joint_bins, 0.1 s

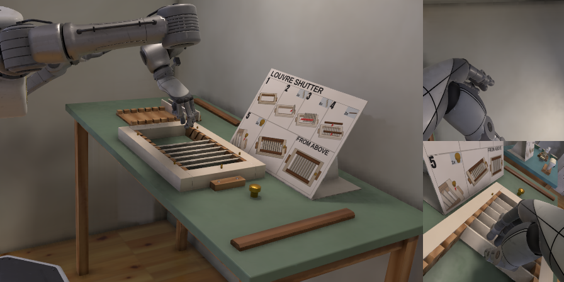R joints 95 47 -94 100 -105 100 -25, 588 -177 93, 16 3 -99, 16 -99 0, 15, tips 18 47 133, 25 79 137, 7 78 138, -11 43 72. L joints -5 31 13 127 -114 11 -89, 517 283 298, 47 -69 56, -85 -52 8, 104, tips 9 10 133, 25 -112 135, 6 -113 135, -11 -113 131. Torso joints 614. Base. Camera -189 -1518 577, 52 79 -33, 84 -53 8

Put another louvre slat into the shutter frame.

131 119 127 125 122 127 121 48 128 128 128 128 128 128 128 128 128 128 128 128 128 128 128 128 128 128 128 255 128 128 128 128 128 128 128 128 128 128 128 128 128 128 128 128
